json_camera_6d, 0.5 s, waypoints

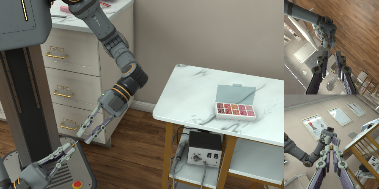R -213 159 811, 75 -66 8, 66 75 1, 5. L -161 116 813, -61 75 -26, 69 66 29, 18. Camera 881, 1 -83 -56
{"right": {"position": [-0.213, 0.159, 0.811], "rotation": [0.065, -0.044, -0.997, 0.659, 0.752, 0.010], "gripper": 0.005}, "left": {"position": [-0.161, 0.116, 0.813], "rotation": [-0.387, 0.005, 0.922, 0.691, 0.664, 0.287], "gripper": 0.018}}

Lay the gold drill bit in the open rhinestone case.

{"right": {"position": [-0.213, 0.159, 0.811], "rotation": [0.065, -0.044, -0.997, 0.658, 0.753, 0.010], "gripper": 0.000}, "left": {"position": [-0.182, 0.127, 0.816], "rotation": [-0.380, 0.014, 0.925, 0.680, 0.682, 0.269], "gripper": 0.018}}
